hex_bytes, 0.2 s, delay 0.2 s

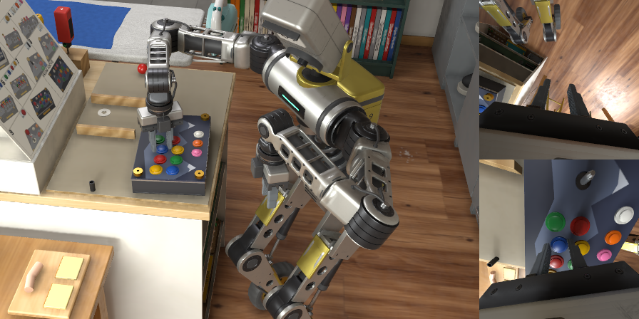R -169 1130 1374, 0 100 0, 93 0 37, 33. L 108 1055 1106, 0 100 0, 22 0 -97, 34. Base. Camera 2071, 2 65 76, 100 -4 0

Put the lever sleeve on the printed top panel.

7F97DC7BE800800800BA3800800800800800800B05800800800
